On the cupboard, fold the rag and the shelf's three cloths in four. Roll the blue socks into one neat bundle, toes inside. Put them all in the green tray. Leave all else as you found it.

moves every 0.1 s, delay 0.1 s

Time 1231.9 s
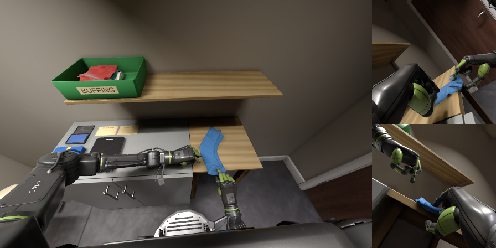C548 R542662310485537592499407537020t515523624i515574625m506543574r490540566l478539560e596618222 L516646319568572512429569488000t521456580i518454624m506457574r490460566l478462560e406592288

R500497498i500495500
R500498499502500500500t500503500i500495500
R500498499i500495500
Ri500496499m500500499
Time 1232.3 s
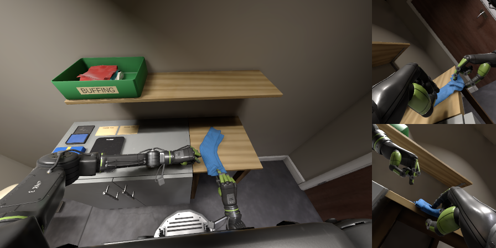C548 R542661310485533593500406534014t516527624i515569626m506543574r490540566l478539560e595619223 L516646319568572512429569488000t521456580i518454624m506457574r490460566l478462560e406592288

Ri500497500m500501500
Rt499503499i500495499
Rt500499500i499500500m500500501
R499498500t500503500i500496499m500500499r500500499l501500499
R499496500t500502501i501496500m500499500r500501500l501500500
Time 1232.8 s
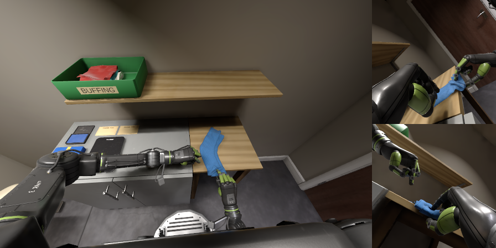C548 R542661310485533593500406534011t515529624i515566625m506544574r490540566l478539560e595619223 L516646319568572512429569488000t521456580i518454624m506457574r490460566l478462560e406592288

R500496500t500503500m500500501r500500501
Rt499504500i500496500m500500501r500500501
Rt500504500i500495500
Rt500504500
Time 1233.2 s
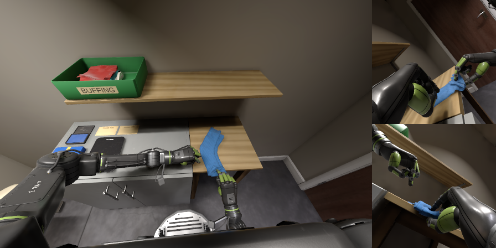C548 R542660310485533593499406534005t515532624i515562625m506543575r490540566l479539560e596618223 L516646319568572512429569488000t521456580i518454624m506457574r490460566l478462560e406592288

Rt500504500i501494500
Rt500504500i501493500
Rt500505500i501492499
Rt499505500i500496499
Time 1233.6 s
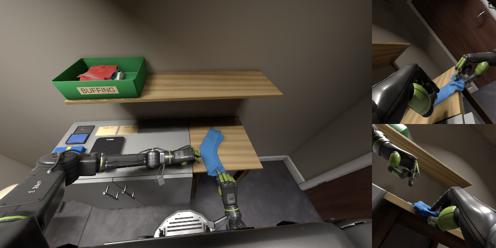C548 R542659310485533593500406533001t515536625i516560627m506543575r490540566l479539560e596618223 L516646319568572512429569488000t521456580i518454624m506457574r490460566l478462560e406592288

Rt499506500
Rt500507499
Rt500509499
hold
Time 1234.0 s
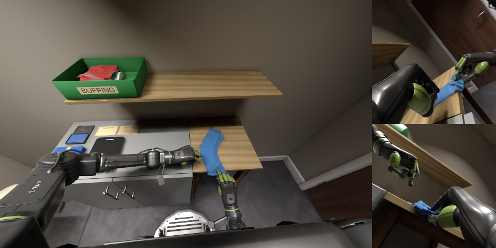C548 R542659310485533593500406534000t515539625i515561627m506543575r490540566l479539560e596618223 L516646319568572512429569488000t521456580i518454624m506457574r490460566l478462560e406592288

Rt500504498i501492498
Rt500508497i502486497m500500498r500500498l500500499
Rt501512495i503482495m500500497r500500497l500500497
Rt501514495i503481494m500500497r500500497
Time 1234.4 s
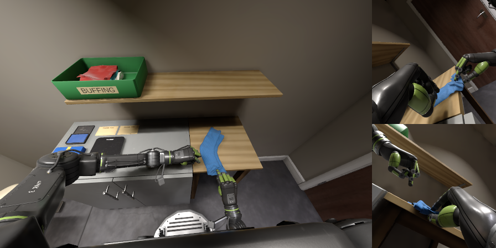C548 R542659310485533593500406533000t515540625i515560627m506543573r490540565l479539559e596618223 L516646319568572512429569488000t521456580i518454624m506457574r490460566l478462560e406592288

Rt501514495m500500497r500500497l501500497
Rm500500497r500500497
Rm500500497r500500497l501501498
R500499500498500499500m500500497r500500497l500500498
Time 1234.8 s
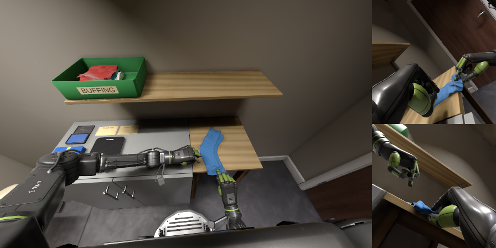C548 R542659310485533593500406533000t515541625i515560627m506544569r490540561l479539555e596618223 L516646319568572512429569488000t521456580i518454624m506457574r490460566l478462560e406592288

R499497500497500499500m500500497l500500498
R500496500495500499500m500500497r500501497l500500498
R500494500494500499500m500500497l500501498
R500492500493500499500m500500497
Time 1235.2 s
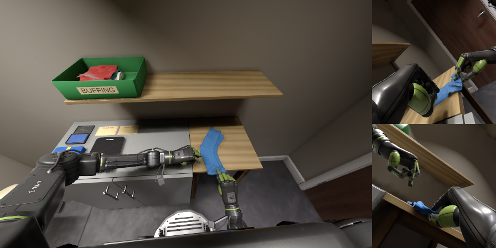C548 R542658310485539591499408539000t515541625i515559627m507544566r490540558l479540553e597617221 L516646319568572512429569488000t521456580i518454624m506457574r490460566l478462560e406592288

R499491500492500498500m500501498r499501499l500501499
R499492501491500498500m500501498l500501499e505492490
R499493501491500499500r500501499e504493490
R499493501491500499500r500501499e505494492
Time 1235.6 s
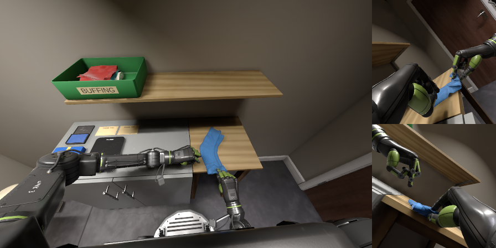C548 R542656311487551585497414551000t516540625i515559627m507545563r490542557l478541551e601614218 L516646319568572512429569488000t521456580i518454624m506457574r490460566l478462560e406592288

R500494501491499499500r500501499e505494493
R500494501491499500500r500501499e503494493
R500494502490500500500e502495493
R499495503488500499500
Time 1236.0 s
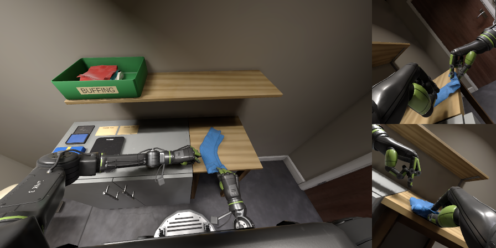C548 R542654311486562577496422563000t516540625i515559627m507545563r490543556l478541551e602611215 L516646319568572512429569488000t521456580i518454624m506457574r490460566l478462560e406592288

R499494504488500499500
R499494503488499499500
R499494504488499499500
R499494505487500499500
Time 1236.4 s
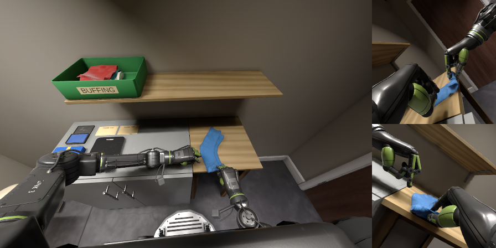C548 R542653312487576563494436576000t516540625i516558627m507545563r490543556l478541551e602610212 L516646319568572512429569488000t521456580i518454624m506457574r490460566l478462560e406592288

R500495505486500499500
R500497504486499499500
R499497505485499499500
R499497505485499499500
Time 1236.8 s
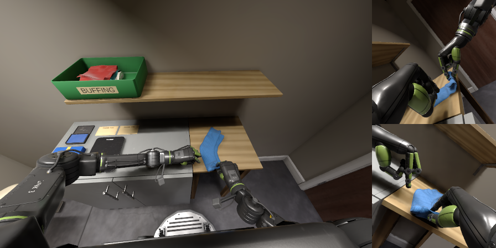C548 R542652314487586549493450587000t516540625i516558627m507545563r490543556l478541551e607609220 L516646319568572512429569488000t521456580i518454624m506457574r490460566l478462560e406592288

R499497504485499499500
R499497504486499499500
R499498504486499499500
R500498504486499499500
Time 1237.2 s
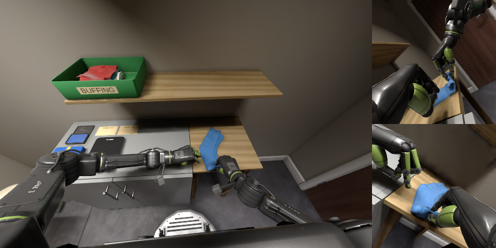C548 R541651316488596525491473596000t515540625i516558627m507545563r490543556l478541551e612608234 L516646319568572512429569488000t521456580i518454624m506457574r490460566l478462560e406592288

R500498504486499499500
R499499504486499499500
R499499505486499499500
R499499505485499499500
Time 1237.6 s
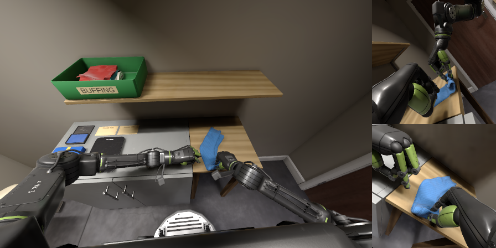C548 R541651317489599504489495599000t515540625i516558627m507545563r490543556l478541551e613607245 L516646319568572512429569488000t521456580i518454624m506457574r490460566l478462560e406592288

R499500505484498500500
R499500505484498500500 L500499499
R499500506483498499500 L501499499500499500500
R499501506483497499500 L502499500
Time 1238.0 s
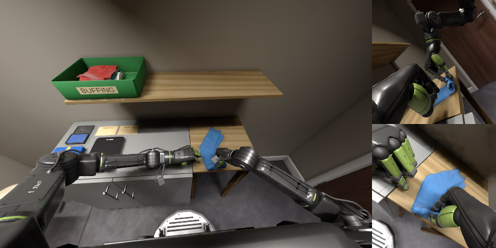C548 R541651319490597480487519597000t515540625i516558627m507545562r490543556l478541551e611607256 L516646319568572512429569488000t521456580i518454624m506457574r490460566l478462560e406592288

R499501505483497500500 L503499500500498500500
R499501505483498499500 L504499500500497499500
R498501505484497499500 L505499500500497499500
R498501505484497500500 L506499501500497500500
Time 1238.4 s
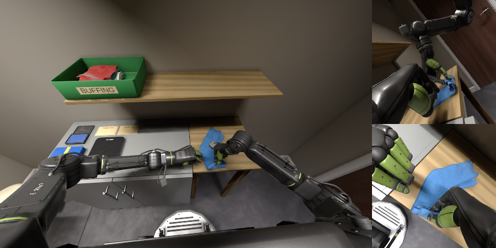C548 R541652320492589454483544588000t515540625i516557627m507545562r490543556l478541551e606608267 L518646319568572514429569485000t521456580i518454624m506457574r490460566l478462560e407594286

R499501505485498500500 L506498501500497500500
R499501504486498499500 L506499501500497500500
R499502503487497499500 L506499501501497500500
R499501503488497500500 L506499500501497499500
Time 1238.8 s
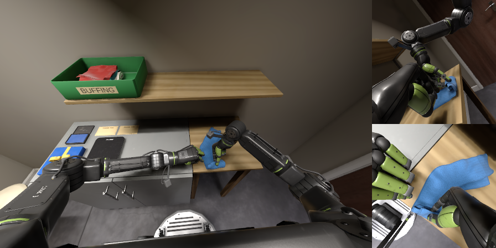C548 R541652321495576435480563575000t515540625i516557627m507545562r490543556l478541551e599608276 L521646320567572517430569482000t521456580i518454624m506457574r490460566l478462560e408598285

R499501503490498500500 L505499500500497499500
R499501502492499500500 L504499501500497500500
R499500501493499500500 L504499500500497500500
R500500501495499499500
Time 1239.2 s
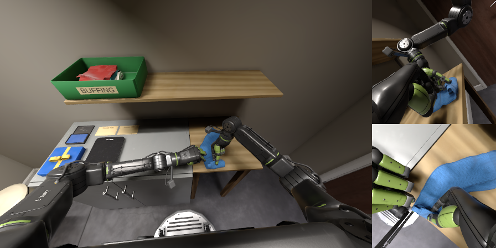C548 R540652322496565424478573564000t515540625i516557627m507545562r490543556l478541551e594608282 L523646321566572520431569479000t521456580i518454624m506457574r490460566l478462560e410602282

R500500501497499499500 L501499499
L501499500
hold
hold
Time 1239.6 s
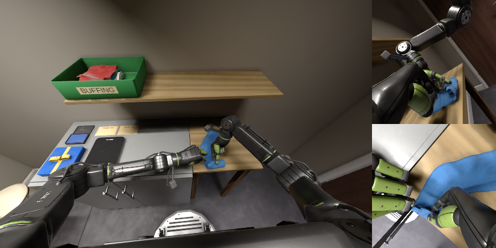C548 R541653323498562421477576561000t515540625i516557627m507545562r490543556l478541551e592607284 L524646321566572521432570478000t521456580i518454624m506457574r490460566l478462560e410603281

hold
L500499498
R499499499500501500500 L501499498500499500500
R500499500500502500500 L503499498
R500499501500503500500 L505499497
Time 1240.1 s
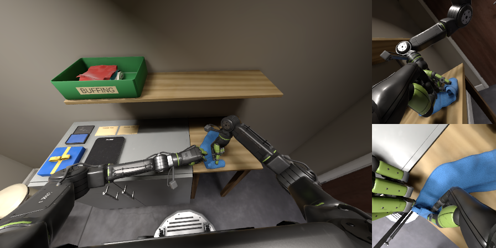C548 R540653323497562421478576561000t515540625i516557627m507545562r490543556l478541551e592608284 L524646321566572521432569477000t521456580i518454624m506457574r490460566l478462560e411604281

R500499501500503500500 L506499497500499501500
R500499501500503500500 L507499497500498501500
R500499502500503500500 L507499496
R500499502500503500500 L507499496500499500500
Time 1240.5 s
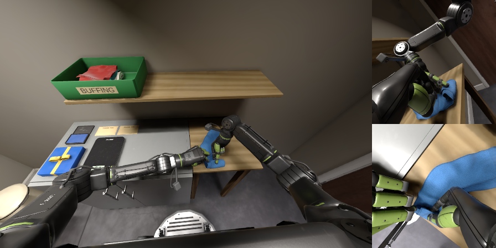C548 R541653324493562422481576562000t515540625i516557627m507545562r490543556l478541551e592608284 L527647320565573522431569476000t521456580i518454624m506457574r490460566l478462560e412606279

R500498501500503500500 L507498497
R500499501500503500500 L506499497500499501500
L504499498
R500499500500501500500 L502499498
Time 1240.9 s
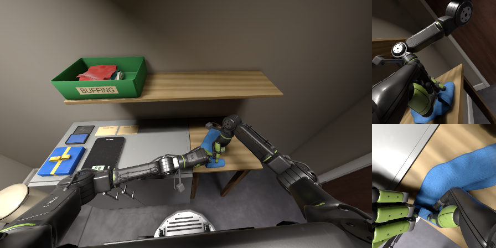C548 R541652325490562422483576562000t515540625i516557627m507545562r490543556l478541551e592608284 L530647320564573523431568475000t521456580i518454624m506457574r490460566l478462560e415609278

hold
hold
L501500500
L502502501
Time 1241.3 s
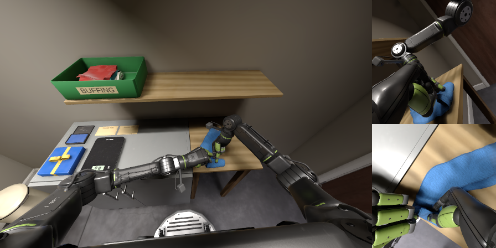C548 R541653325489562422484576562000t515540625i516557627m507545562r490543556l478541551e592608284 L531647319564573523431568475000t521456580i518454624m506457574r490460566l478462560e415609278

L503504502
L503505503501499500500
L502504503
L501504502
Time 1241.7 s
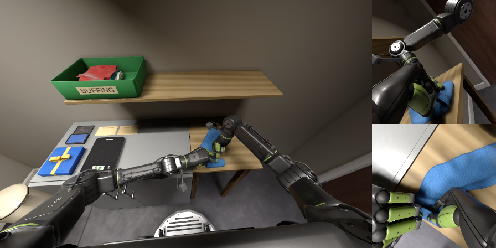C548 R541653325489562422484576562000t515540625i516557627m507545562r490543556l478541551e592608284 L532649321564573524431568475000t521456580i518454624m506457574r490460566l478462560e417610278

hold
hold
L500499499
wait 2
L499500499
hold
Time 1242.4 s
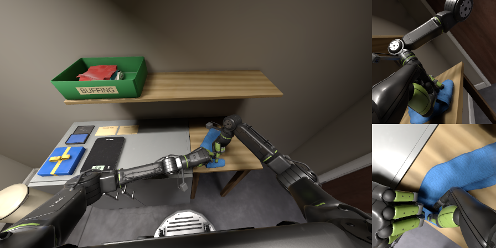C548 R541653325489562422484576562000t515540625i516557627m507545562r490543556l478541551e592608284 L533650321564573524431568475000t521456580i518454624m506457574r490460566l478462560e419610278

L499501499
hold
L499500499
L500501499
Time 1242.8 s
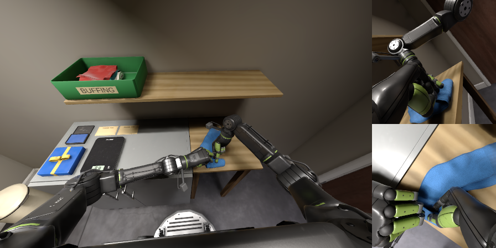C548 R541653325489562422484576562000t515540625i516557627m507545562r490543556l478541551e592608284 L532650322564573524431568475000t521456580i518454624m506457574r490460566l478462560e419611278

hold
L499501499
Li499498501
L499501499
